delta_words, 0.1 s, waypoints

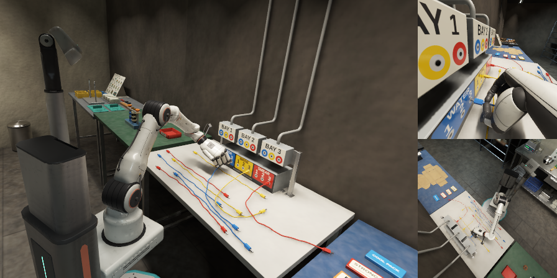R 158 639 1302, 50 84 21, 59 -15 -80, 0, tips 25 54 156, 26 74 158, 10 64 88, -14 62 79, -32 60 71. Base. Camera 686, 3 35 94, 100 -9 0

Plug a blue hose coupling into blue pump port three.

R right 11 down 1 away 11 ccw 1 open 1t502517491i504483489m500500501r500500499l501499501 B500500500
